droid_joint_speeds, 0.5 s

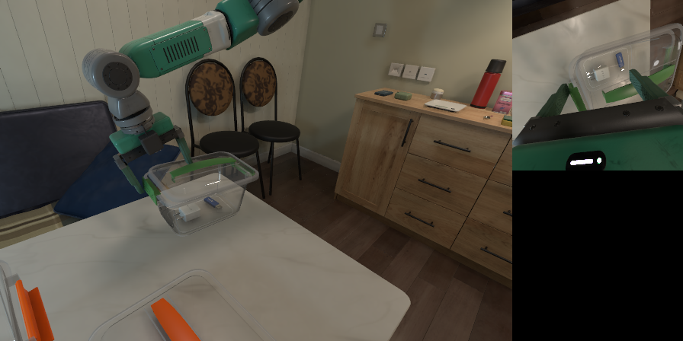R joints 75 49 -93 65 53 -90 93, 354 -285 121, -31 2 -95, -95 9 31, 109. Torso joints 376. Base. Camera 576 216 418, -63 -62 -48, -72 69 6

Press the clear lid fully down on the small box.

[0.00, -0.06, -0.01, -0.07, -0.05, 0.11, -0.03, 0.18, -0.001, 0.000, 0.000, 0.000]
